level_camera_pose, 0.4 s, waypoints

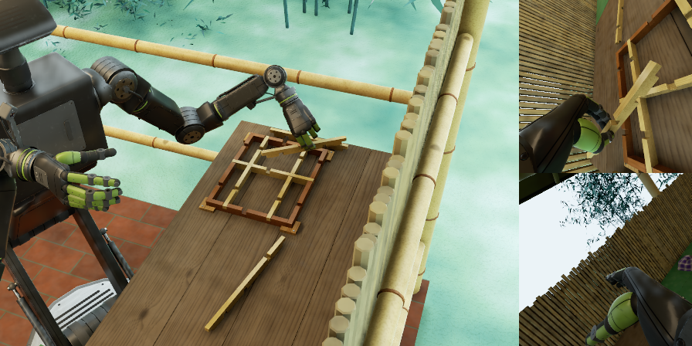R -282 701 809, 96 11 24, 26 -15 -95, 96, tips 15 -12 123, 21 106 124, 4 106 125, -13 107 122, -28 104 102. L 118 1123 1391, 46 88 8, -19 1 98, 6, tips 15 -36 124, 23 -57 125, 7 -57 125, -10 -41 59, -19 -35 60. Base. Camera 1998, -2 66 75, 100 3 0
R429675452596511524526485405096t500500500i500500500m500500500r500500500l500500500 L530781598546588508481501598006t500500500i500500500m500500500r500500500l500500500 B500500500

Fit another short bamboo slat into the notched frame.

L517784604544589486526502596000t503475489i498515494m499513493r500500499l501500500
